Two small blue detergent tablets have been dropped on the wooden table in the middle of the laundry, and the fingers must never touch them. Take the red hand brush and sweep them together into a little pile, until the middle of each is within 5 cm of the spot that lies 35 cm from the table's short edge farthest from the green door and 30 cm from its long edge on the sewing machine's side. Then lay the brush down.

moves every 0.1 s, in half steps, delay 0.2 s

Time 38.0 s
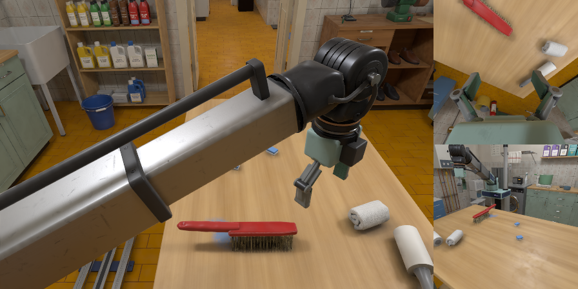C536 R548594338504600499581497559096e523545328

hold
R490504503502510496500
R476510507506524490500
R453518512513544483500
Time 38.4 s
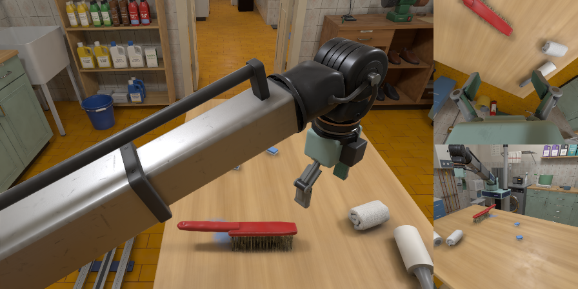C536 R548595338504600499581497559096e523545328

R433526517518562475500
R421532519523574472500
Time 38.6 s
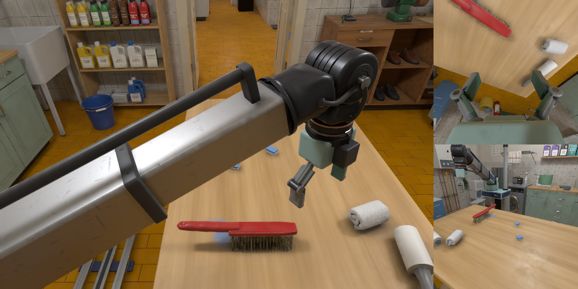C536 R545596338508600501586493551096e521546328

R416534522526580473500
R416534522530580473500
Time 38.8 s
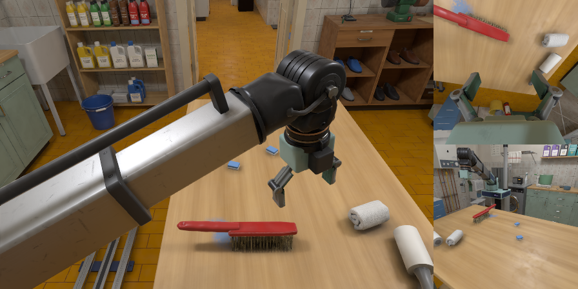C536 R539598340516599505593483531096e511548327

R416534522533580473500
R413534522532580479500
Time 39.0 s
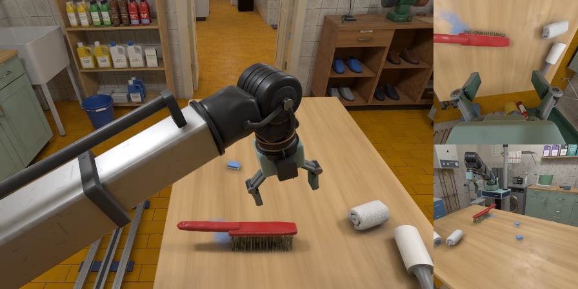C536 R531601342526596507596473505096e498553327

R410536521532582488500
R408538522531582498500
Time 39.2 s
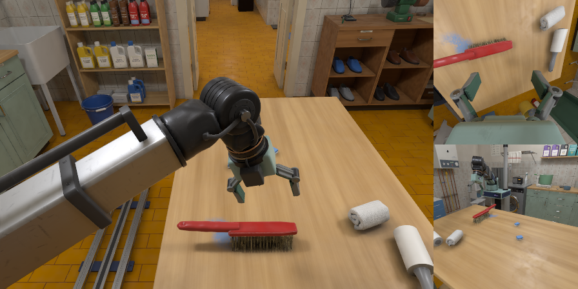C536 R523604344537593509591466478096e485557327

R407538523533582504500
R407538523534584506500
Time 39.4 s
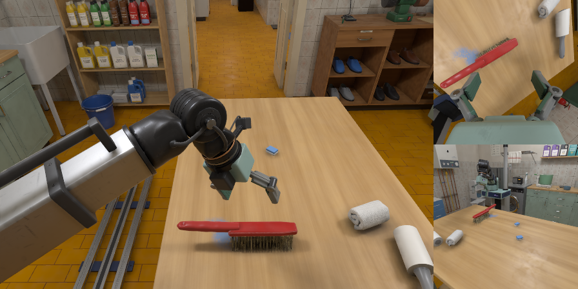C536 R515608346542590508581467452096e473562328

R404538522534584506500
R412544520533584504500
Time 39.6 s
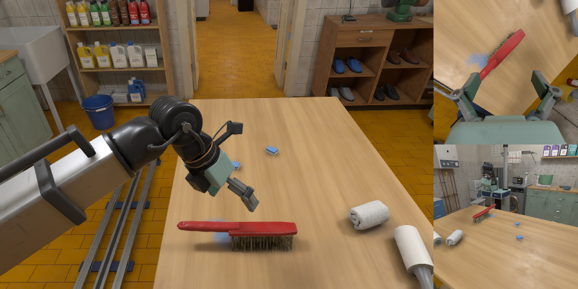C536 R506611348543590507566474429096e464566330

R424552517530582503500
R449554512527572502500
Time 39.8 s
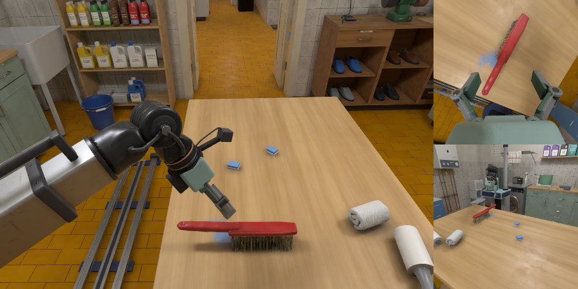C536 R497615350543590505545483412096e456569332

R474550506522556501500
R491538501513536502500
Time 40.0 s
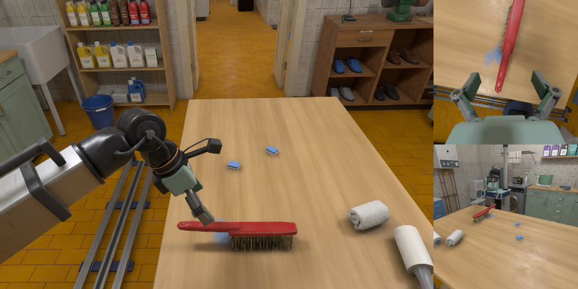C536 R491620352543590502521492402096e449573334

R498520501505518501500
R500506500
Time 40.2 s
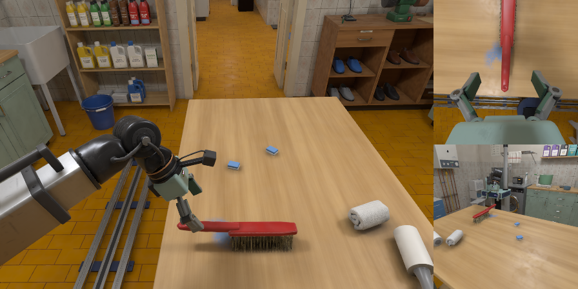C536 R489624352543590500504499400096e446577335

hold
hold
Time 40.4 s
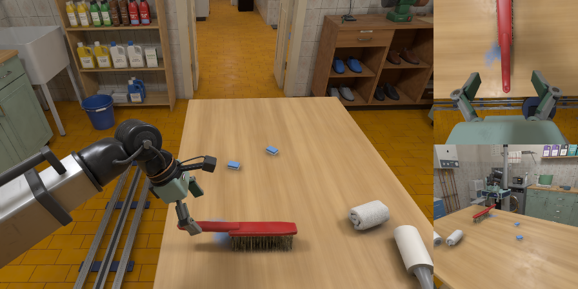C536 R489626352543590499499500400096e446579336

R507514500500500500494
R516530500500500500481
R523546500
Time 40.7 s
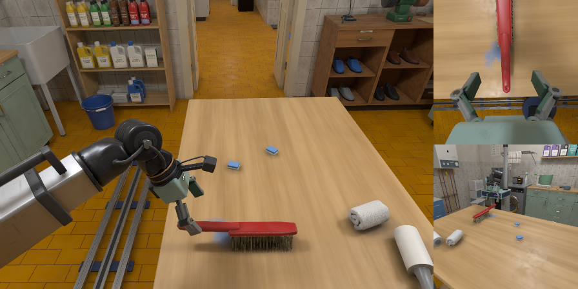C536 R489626352543590499499500400096e446579336

R528552500500500500474
R530558499
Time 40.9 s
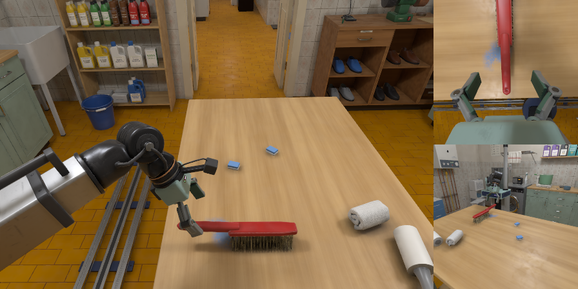C536 R490628352543590499499500400091e447581336

R530558499500502500488
R525550499
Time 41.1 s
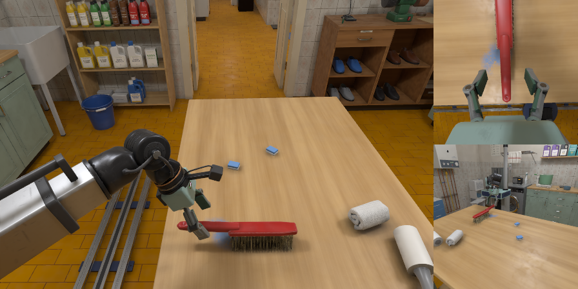C536 R492633352543590499499500400067e449585336

R521538499
R513524499
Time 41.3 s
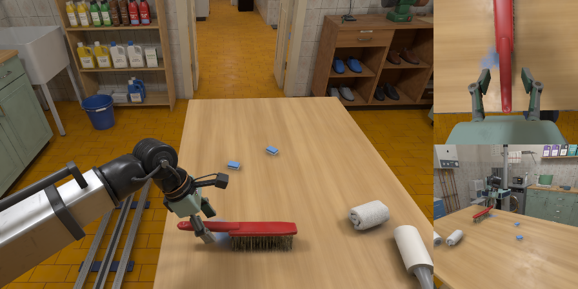C536 R495638352543590499499500400056e452589336

hold
hold
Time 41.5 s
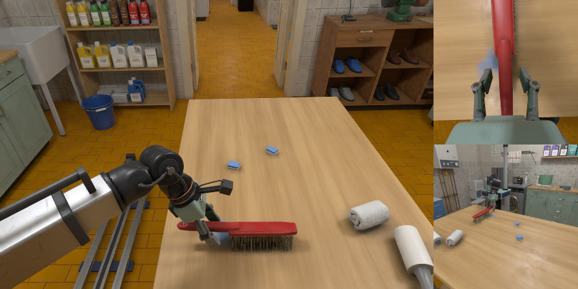C536 R497642352543590499498500400055e453593337

R500500500500500500460
R500500500500500500460
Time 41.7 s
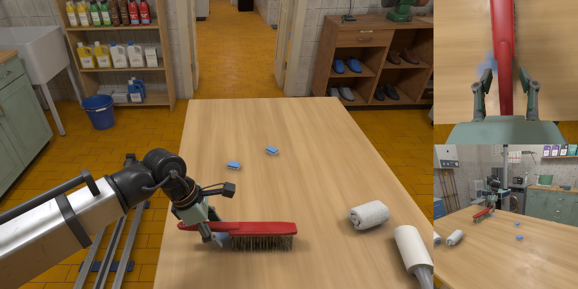C536 R498644352543590499498500400055e454594337

R500500500500500500460
R500500500500500500460
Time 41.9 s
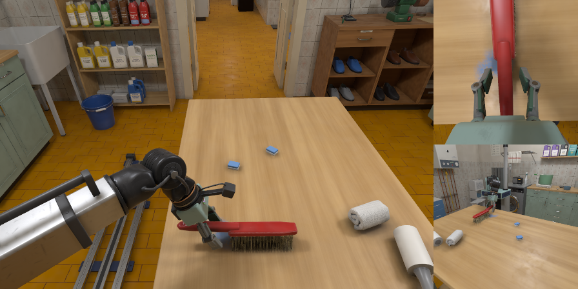C536 R498644352543590499498500400054e454594337

hold
hold
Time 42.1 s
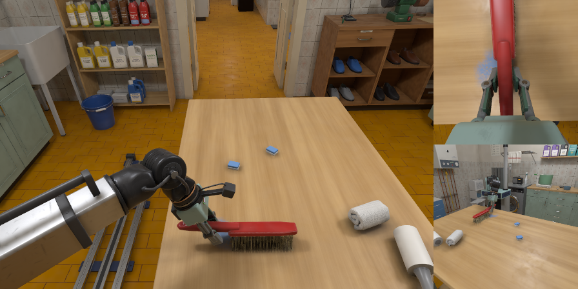C536 R498644352543590499498500400021e454594337

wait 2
R490486492500508500500
R480470482500516500500
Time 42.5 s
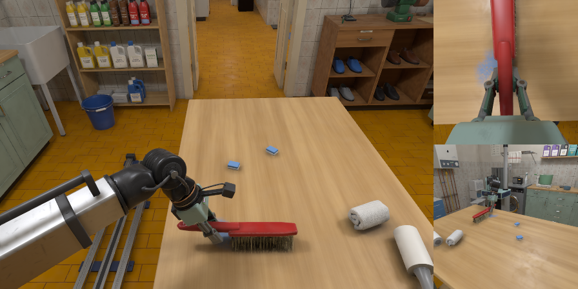C536 R498644352543590499498500400020e454594337

R467454468501526497500
R458448460501534497500
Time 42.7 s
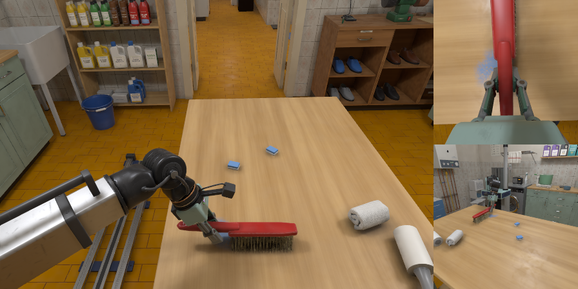C536 R498643351542591498497500400020e454593337

R451458453501538497500
R449472449499538498500
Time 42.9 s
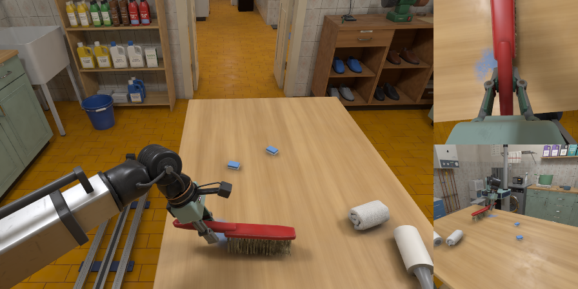C536 R495639349542591495489500401020e452590336

R450486451499538498500
R453494456499538498500
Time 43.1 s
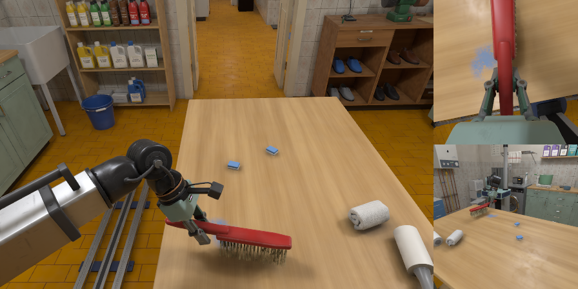C536 R491635345542590491477500403020e448587334

R458498460499536498500
R463500466499530498500
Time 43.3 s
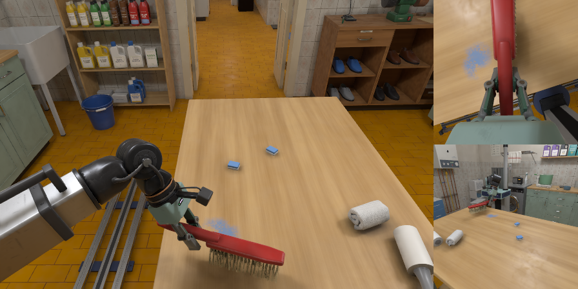C536 R485634339540590484462500407020e442586331

R475500478500520500500
hold
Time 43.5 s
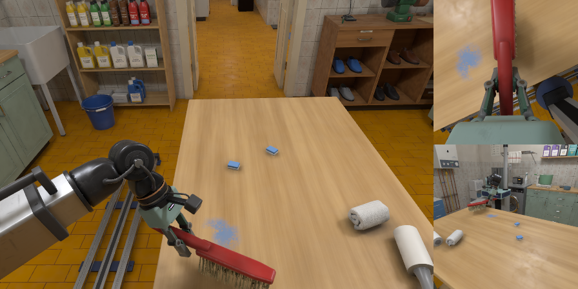C536 R482634336539590481454500411020e441586331

R498498497
hold
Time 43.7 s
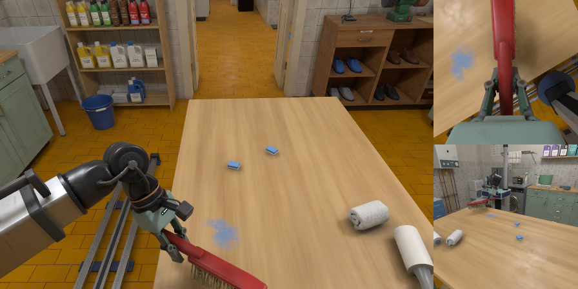C536 R479634333537590478448501415020e439586330

hold
hold
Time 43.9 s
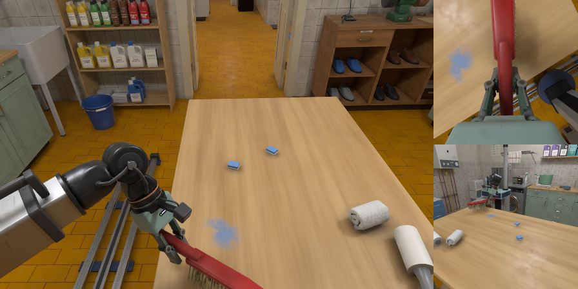C536 R479634333536591478447500415020e439586330

R500498500498500497500 B500505500
B500514500
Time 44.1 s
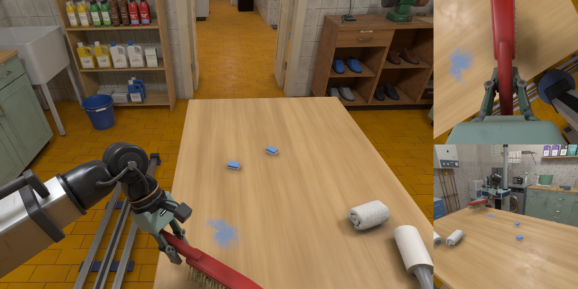C536 R479634333536591478447500415020e439586330

B500525500
B500535501
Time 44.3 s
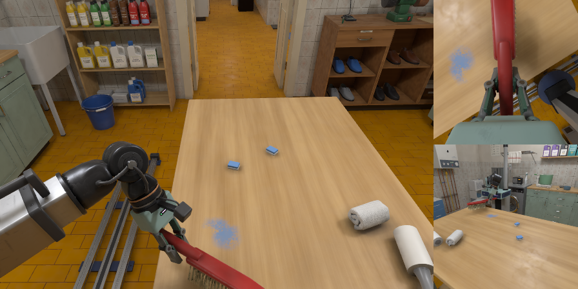C536 R479634334537590478447501415020e439586330

B500545501
B500552501
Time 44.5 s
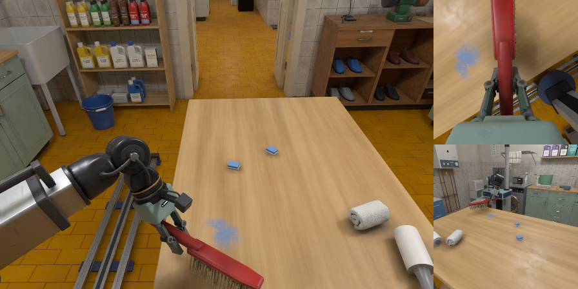C536 R479634343537590477447501415020e439586340

B499558500
B499563500
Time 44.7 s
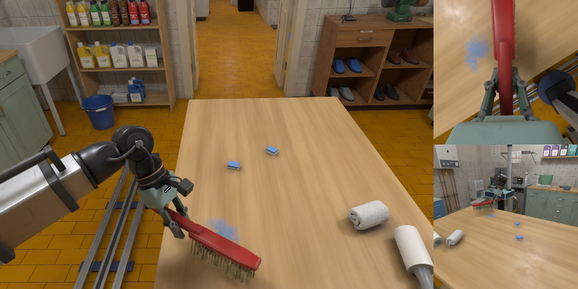C536 R479634351537590477447501415020e439586345

B500566501
B500566501
